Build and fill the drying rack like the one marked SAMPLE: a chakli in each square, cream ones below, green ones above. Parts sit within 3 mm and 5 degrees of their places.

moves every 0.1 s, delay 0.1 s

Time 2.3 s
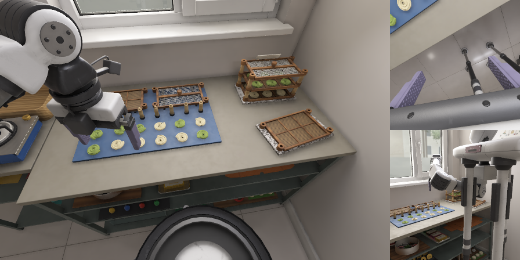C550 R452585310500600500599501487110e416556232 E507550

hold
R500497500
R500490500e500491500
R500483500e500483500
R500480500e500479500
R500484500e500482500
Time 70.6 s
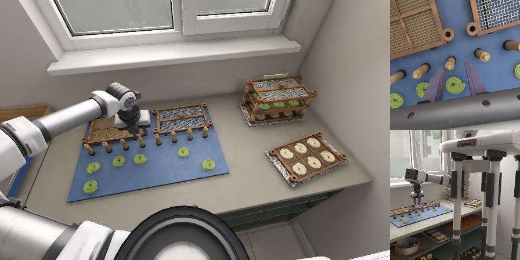C550 R445642362498598520599499512035e410562270 E490550

hold
hold
hold
hold
R500509500
R500518500
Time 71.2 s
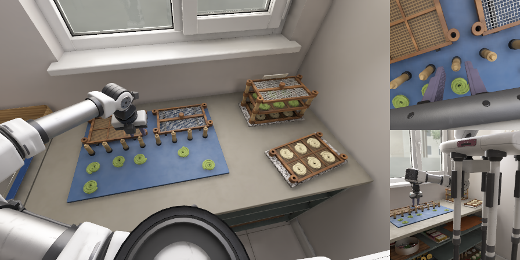C550 R443642363498598520599500510035e409562269 E490550

R500525500
R500527500
R501523500e498516502
R500516500
R500508500
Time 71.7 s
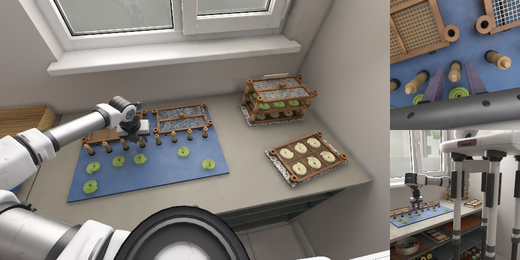C550 R443654363498598520599500510035e408569271 E490550

hold
hold
R500500500500500500478
hold
hold
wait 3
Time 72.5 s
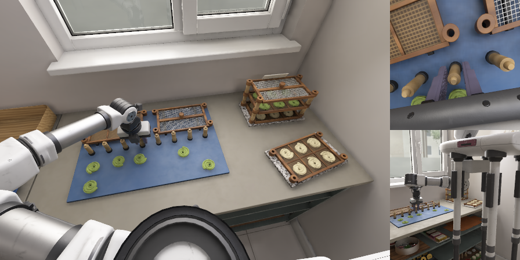C550 R443656363498598520599500510019e408570272 E490550

hold
hold
R500490500500500500495
R501480500
R507471499500502500500
R517467499500504499500
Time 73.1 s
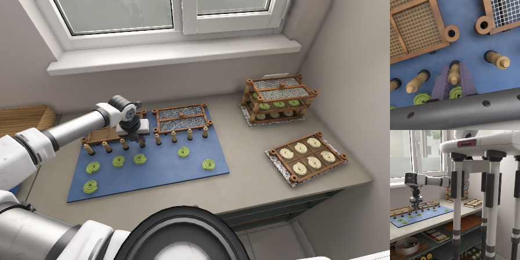C550 R443652363498598520599500510017e409568271 E490550

R529465499500505500500
R539466497500505500500
R548476496500506500500
R553487496500506500500
R555496496500506500500
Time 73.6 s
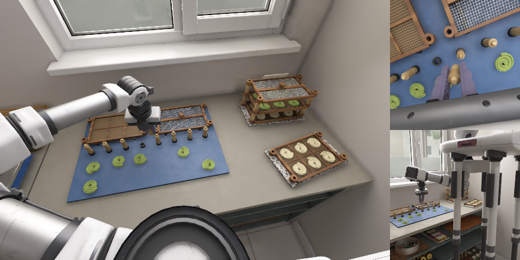C550 R459635361499598521600500502017e411558274 E490550

R556500496500506499500
R557502496500506499500
R557503495500506500500
R556503495500506500500
R556502496500506500500
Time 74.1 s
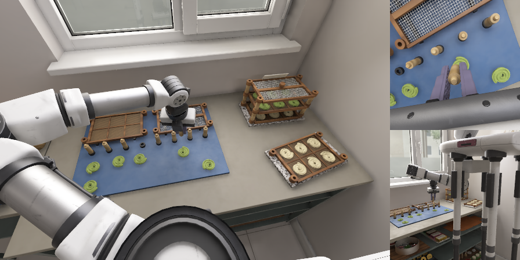C550 R490635359502598521600500491017e419556292 E490550

R556502496500506499500
R556502495500506499500
R556502495500505500500
R556502496500505500500
R556502496500506500500
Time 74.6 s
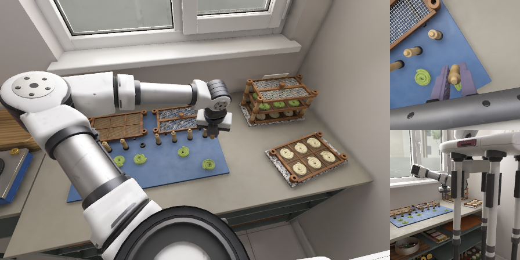C550 R520636356504598520598500480017e435556313 E490550

R556502495500506500500
R556502495500506500500
R556502496500506499500
R556502496500506499500
R556502496500506500500
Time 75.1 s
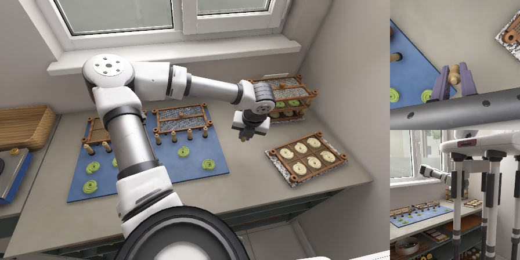C550 R550637353506598520595500470017e458558330 E490550

R557502495500506500500
R557502495500506499500
R556502496501506499500
R556502496501506500500
R556502495500506500500
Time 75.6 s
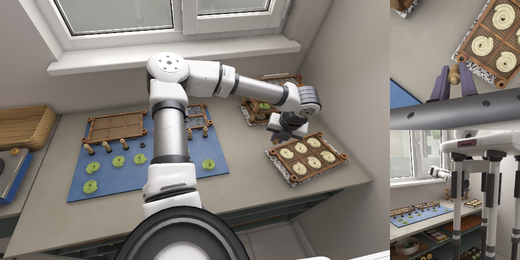C550 R580638350508598519591500459017e486562339 E490550

R556502495500505499500
R556502496500505499500
R556501496501506499500
R557502495501506500500
R557502496500506500500
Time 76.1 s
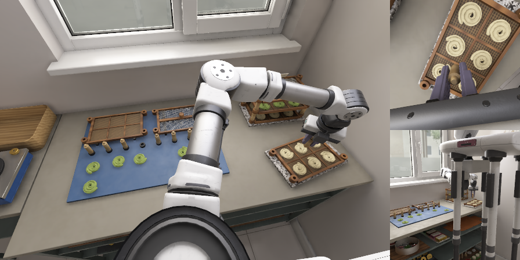C550 R611639347510598518587500450017e514567338 E490550

R556502496500506499500
R555502496501506499500
R554504496501506499500
R549507497501505499500
R536509498501504499500
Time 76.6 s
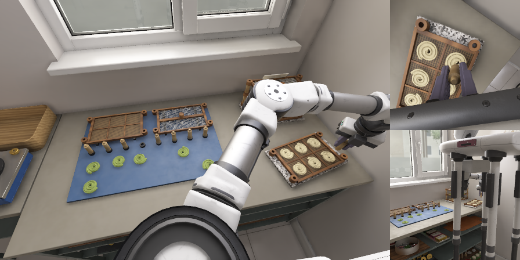C550 R640641344512598516581500441017e543573327 E490550

R522509499500503499500
R510506501500502499500
hold
hold
hold
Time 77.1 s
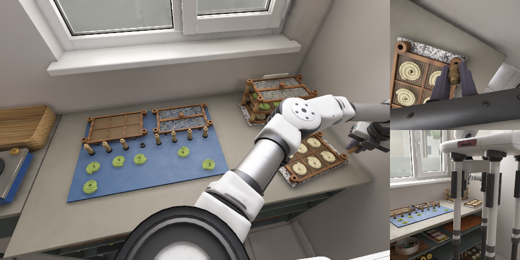C550 R651645343513598516578500437017e554578320 E490550

R500507500
R500515500
R500516500
R500513500
R500510499
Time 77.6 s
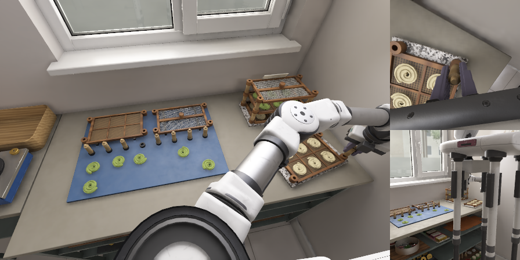C550 R651649343514598516578499437017e554580320 E490550

R500508500
R500505500
hold
hold
hold
R500501500500500501513
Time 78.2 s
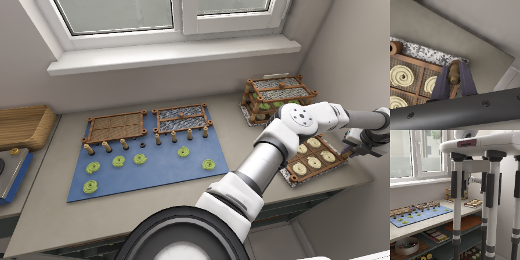C550 R651653343514598516578500437017e555582319 E490550

hold
R500501500500500500500
hold
hold
hold
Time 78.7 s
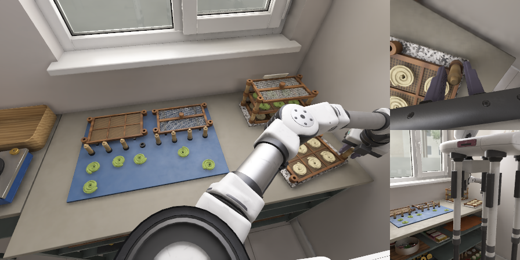C550 R651653343513598516578500437030e555582319 E490550

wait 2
R500490500
R500480500
R500474500
R498474500
R491475502501499500500
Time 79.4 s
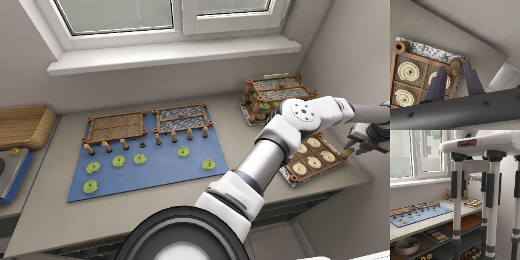C550 R651645343513598516578500437030e554579320 E490550

R481478504501498499500
R467484506501498499500
R455491508501498499500
R448497510501498499500
R446501510501498499504
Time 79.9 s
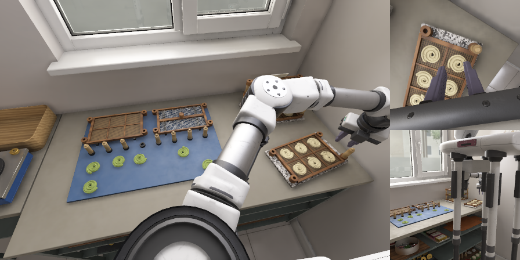C550 R635636346515597519580500440030e539570329 E490550

R446501509501497499500
R446502509501497499500
R445501510501498500500
R445501510501498500500
R446501509501497499500
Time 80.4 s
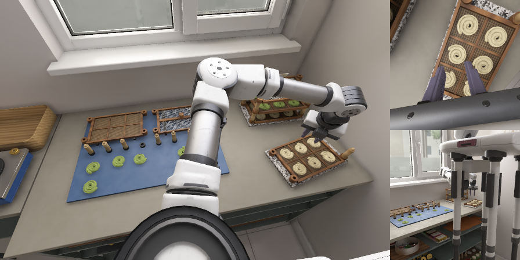C550 R606636352516596522582500443034e510565339 E490550

R447501509501497499500
R446501510501498500500
R446502510502498500500e448498494
R446502510502497499500
R446501509501497499500
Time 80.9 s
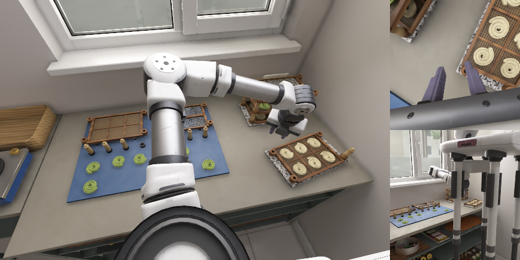C550 R578637357517595526585500447034e482561338 E490550

R446501509501497500500
R447501510502498500500
R446501510502498499500
R446501510501498499500
R446501509501497499500
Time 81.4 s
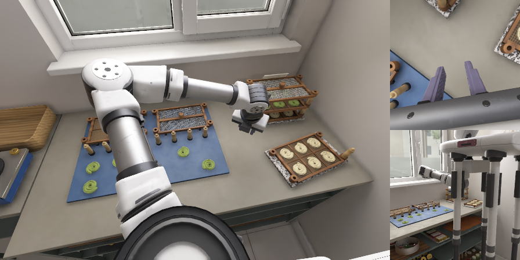C550 R548637363517594530587500451034e455560329 E490550

R446501509501497499500
R446501510502497500500
R446501510502497500500
R447501510502498499500
R447502510502498499500
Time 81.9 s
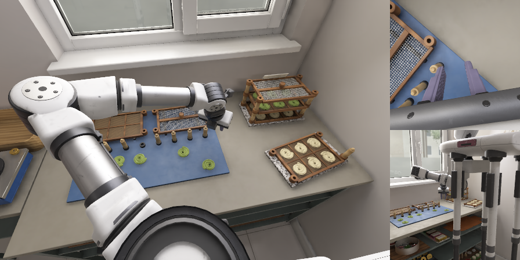C550 R520638368517593534590500455034e433559312 E490550

R449504509502497499500
R454507508
R466509506501498500500
R479509504
R491506502501499500500
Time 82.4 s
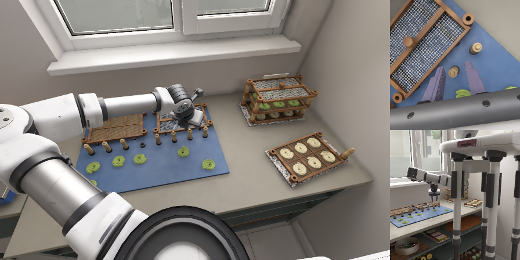C550 R497641373517592537591500459034e420561296 E490550

R497502501
hold
hold
R501508500
R501517500
R500524500
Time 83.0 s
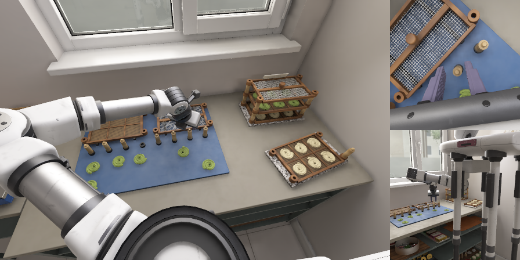C550 R495643373517591538591500459034e419563295 E490550

R500526500
R500523500
R501516500
R500508500
hold
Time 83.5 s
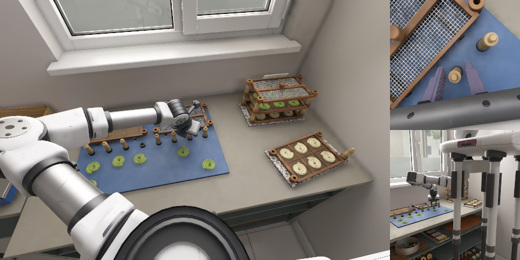C550 R495655373517591537591500459034e419570297 E490550

hold
R500500500500500500478
hold
hold
hold
hold
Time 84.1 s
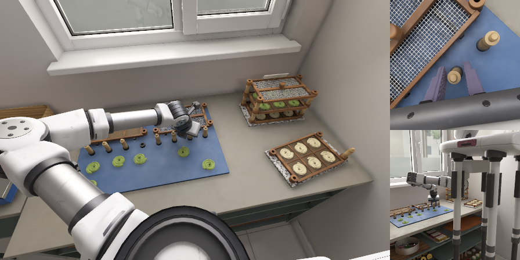C550 R495656373517591537591500459023e419570298 E490550

hold
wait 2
R500490500e499497498
R501480500
R507472500500501500500
R516468500500502500500
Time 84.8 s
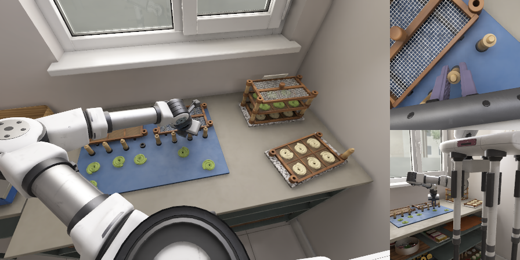C550 R495652373517591537591500459017e419569297 E490550

R528464501499502500500
R538466501499502500500
R547476501500503500500
R552487501500503500500
R555496501500503500500
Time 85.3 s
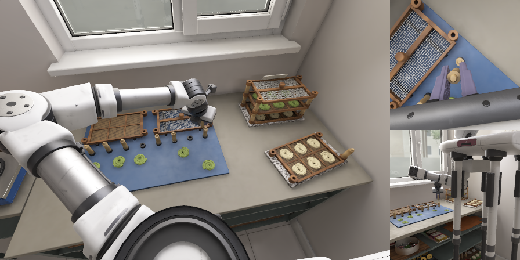C550 R512636373518591536590500456017e426559305 E490550

R555500500500503500500
R555503500501503500500
R555504501500503500500
R556504501500503500500
R556503500
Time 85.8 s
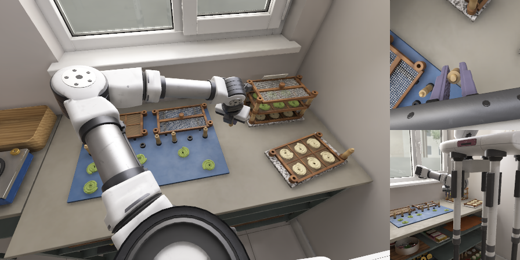C550 R541635373519592535587500451017e446560323 E490550

R555503500501502499500
R555503501500503499500
R555503501500503500500
R556503501500503500500
R556503501501503500500
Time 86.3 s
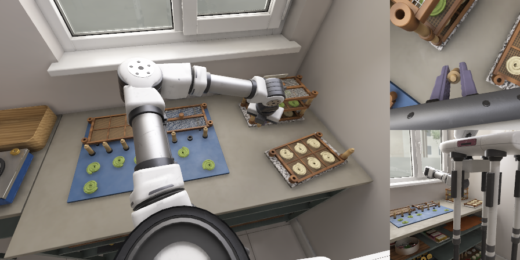C550 R571637373521592534585500447017e471563336 E490550

R555503501501503500500
R555503500500503499500
R555503500500503499500
R555502501
R556502501501502500500
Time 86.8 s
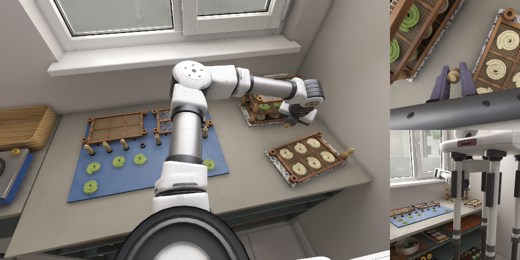C550 R601639373523592533582500442017e499568340 E490550

R556503501501503500500
R555504501501503499500
R552506501500503499500
R547507501
R534509501501502500500
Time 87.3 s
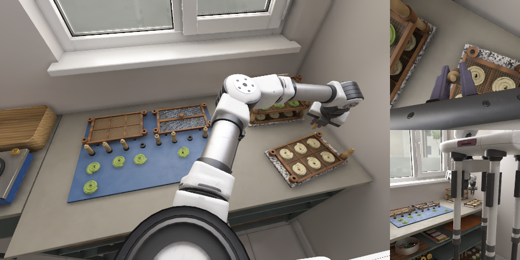C550 R630641373525592532579500439017e528575335 E490550

R521509501
R509506502
R503502501500501499500
hold
hold
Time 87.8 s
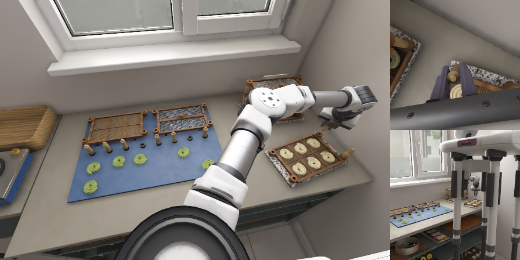C550 R641645373526591532578500437017e539579330 E490550

R500507500
R500515500
R500516500
R500513500
R500510500
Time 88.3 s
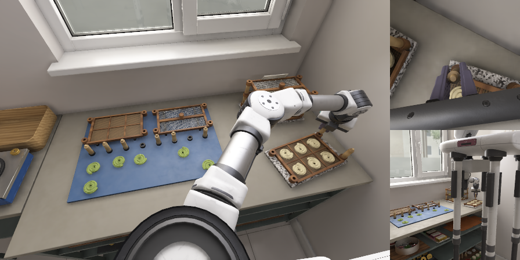C550 R641650373526591531577500437017e539581330 E490550

R500509500
hold
hold
hold
R500500500500499500513
hold
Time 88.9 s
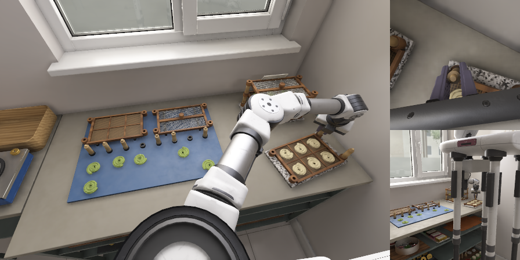C550 R641653373526591532577500437017e540583330 E490550

hold
hold
hold
hold
R500491500
R500481500
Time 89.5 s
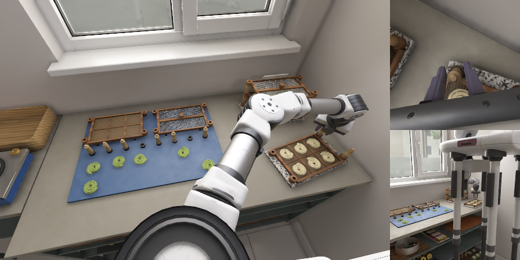C550 R641653373526591532578500437030e540583330 E490550

R499474500
R497474500499500501500
R489477500499499501500
R478481500498497501500
R462488499497496502500
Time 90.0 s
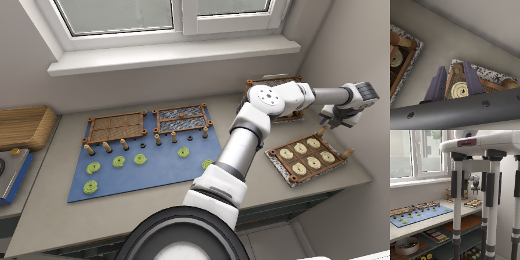C550 R639641373525592531578500438030e537576331 E490550

R450494499497495503500e456492517
R444499498496495503500e450492515
R444501498496495502504e450492512
R444501498496495502500
R444500497496495502500
